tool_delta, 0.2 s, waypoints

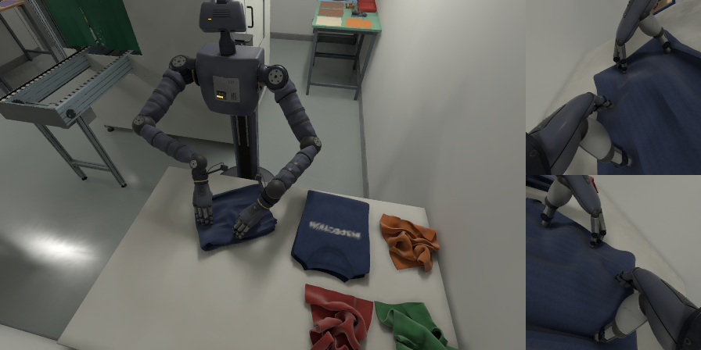R -235 925 602, 1 100 -5, 14 -5 -99, 96, tips 16 -9 123, 21 106 124, 4 107 126, -12 107 121, -28 103 103. L -67 924 533, -5 100 -3, 88 6 47, 96, tips 16 8 123, 21 -99 126, 4 -106 125, -12 -107 122, -28 -104 102. Base. Camera 1767, -1 75 66, 100 1 0

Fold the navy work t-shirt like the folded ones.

R491504502499499489500t499501500i500500500m500500500r500500500l500501500 L512507501500499489499t501500500i500503501m500500500r500500500l500500500 B500500500
